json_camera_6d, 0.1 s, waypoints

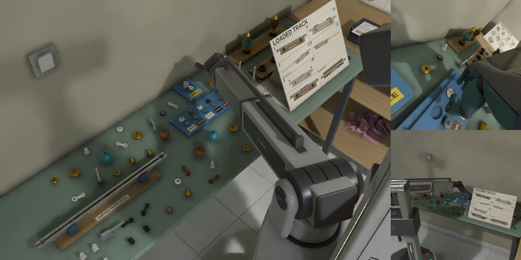R 126 -175 1733, 1 67 74, 56 -62 55, 10, tips 17 27 104, 17 70 106, 7 34 81, -8 31 74, -17 31 65. Base. Camera 1203, 0 -67 -74
{"arm": {"position": [0.126, -0.175, 1.733], "rotation": [-0.830, -0.406, 0.382, 0.557, -0.619, 0.553], "gripper": 0.010, "thumb": [0.017, 0.027, 0.104], "index": [0.017, 0.070, 0.106], "middle": [0.007, 0.034, 0.081], "ring": [-0.008, 0.031, 0.074], "little": [-0.017, 0.031, 0.065]}, "base": [0.000, 0.000, 0.000]}

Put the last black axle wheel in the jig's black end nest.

{"arm": {"position": [0.139, -0.182, 1.709], "rotation": [-0.830, -0.406, 0.382, 0.557, -0.619, 0.554], "gripper": 0.010, "thumb": [0.017, 0.026, 0.104], "index": [0.017, 0.070, 0.105], "middle": [0.007, 0.035, 0.084], "ring": [-0.009, 0.032, 0.076], "little": [-0.017, 0.031, 0.067]}, "base": [0.000, 0.000, 0.000]}
